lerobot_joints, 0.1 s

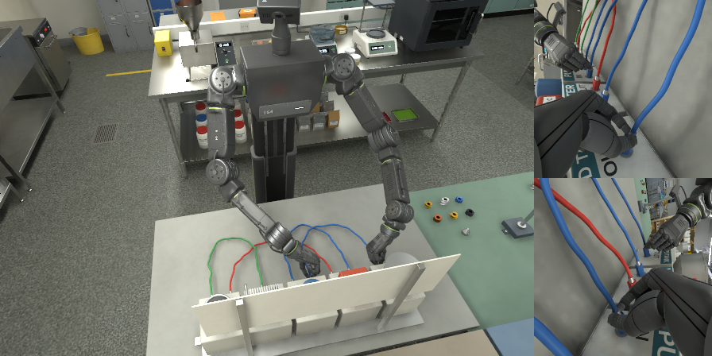R joints 40 14 -60 57 69 -30 -83, 594 -12 900, 56 0 -83, -1 100 0, 0, tips 16 29 104, 14 47 105, 5 37 57, -8 33 52, -17 33 47. L joints 34 32 -43 60 80 -44 -108, 595 233 903, 56 11 -82, 1 99 14, 0, tips 15 -31 104, 14 -47 105, 5 -36 57, -8 -34 52, -18 -33 47. Torso joints 911. Base. Camera 1070 -233 1932, -68 11 -72, 19 98 -3
{"right_j1.pos": 40.3, "right_j2.pos": 13.5, "right_j3.pos": -59.6, "right_j4.pos": 56.6, "right_j5.pos": 68.9, "right_j6.pos": -30.4, "right_j7.pos": -83.2, "right_grip.pos": 0, "right_thumb_x.pos": 16.1, "right_thumb_y.pos": 29.2, "right_thumb_z.pos": 104.4, "right_index_x.pos": 13.7, "right_index_y.pos": 47.1, "right_index_z.pos": 104.9, "right_middle_x.pos": 5.3, "right_middle_y.pos": 36.8, "right_middle_z.pos": 57.4, "right_ring_x.pos": -7.9, "right_ring_y.pos": 33.4, "right_ring_z.pos": 51.6, "right_little_x.pos": -17.2, "right_little_y.pos": 33.2, "right_little_z.pos": 46.5, "left_j1.pos": 34.1, "left_j2.pos": 31.9, "left_j3.pos": -42.9, "left_j4.pos": 60.3, "left_j5.pos": 79.9, "left_j6.pos": -44.2, "left_j7.pos": -107.8, "left_grip.pos": 0, "left_thumb_x.pos": 15.4, "left_thumb_y.pos": -30.7, "left_thumb_z.pos": 104.1, "left_index_x.pos": 14.5, "left_index_y.pos": -47.1, "left_index_z.pos": 105.0, "left_middle_x.pos": 5.5, "left_middle_y.pos": -36.2, "left_middle_z.pos": 57.3, "left_ring_x.pos": -8.1, "left_ring_y.pos": -33.6, "left_ring_z.pos": 51.6, "left_little_x.pos": -17.7, "left_little_y.pos": -32.9, "left_little_z.pos": 46.6, "t1.pos": 910.6, "forward.pos": 0.0, "left.pos": 0.0, "turn_left.pos": 0.0}

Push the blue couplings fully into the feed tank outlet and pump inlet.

{"right_j1.pos": 41.8, "right_j2.pos": 11.4, "right_j3.pos": -58.8, "right_j4.pos": 51.3, "right_j5.pos": 72.8, "right_j6.pos": -30.2, "right_j7.pos": -88.5, "right_grip.pos": 1, "right_thumb_x.pos": 14.2, "right_thumb_y.pos": 41.8, "right_thumb_z.pos": 100.4, "right_index_x.pos": 15.5, "right_index_y.pos": 35.4, "right_index_z.pos": 100.3, "right_middle_x.pos": 5.3, "right_middle_y.pos": 36.8, "right_middle_z.pos": 55.2, "right_ring_x.pos": -8.0, "right_ring_y.pos": 33.4, "right_ring_z.pos": 50.1, "right_little_x.pos": -17.2, "right_little_y.pos": 33.2, "right_little_z.pos": 45.0, "left_j1.pos": 36.4, "left_j2.pos": 29.5, "left_j3.pos": -42.5, "left_j4.pos": 54.9, "left_j5.pos": 81.1, "left_j6.pos": -44.3, "left_j7.pos": -111.3, "left_grip.pos": 1, "left_thumb_x.pos": 14.4, "left_thumb_y.pos": -42.8, "left_thumb_z.pos": 100.1, "left_index_x.pos": 15.6, "left_index_y.pos": -35.5, "left_index_z.pos": 101.1, "left_middle_x.pos": 5.4, "left_middle_y.pos": -36.2, "left_middle_z.pos": 55.2, "left_ring_x.pos": -8.2, "left_ring_y.pos": -33.6, "left_ring_z.pos": 50.8, "left_little_x.pos": -17.5, "left_little_y.pos": -33.2, "left_little_z.pos": 45.2, "t1.pos": 910.4, "forward.pos": 0.1, "left.pos": 0.0, "turn_left.pos": 0.0}
